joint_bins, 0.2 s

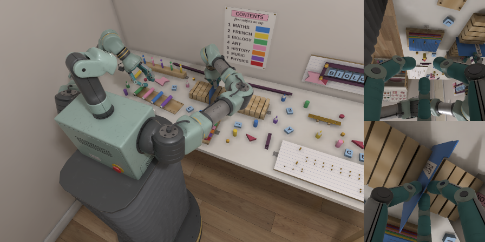R joints 78 22 -78 77 -147 105 -70, 636 -123 110, 24 0 -97, 0 -100 0, 10, tips 0 -13 147, 11 7 147, -11 6 147. L joints 67 45 -40 131 -115 110 83, 381 108 272, 6 -57 -82, 82 50 -29, 29, tips 0 23 147, 19 -11 147, -20 -11 147. Torso joints 366. Base. Camera -271 -497 996, 52 37 -77, 46 -88 -10

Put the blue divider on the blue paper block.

128 128 128 128 128 128 128 1 128 130 128 125 127 128 130 127 128 128 128 128 128 128 128 128 53 128 128 128 128 128 128 128 128 128 128 128 128 128
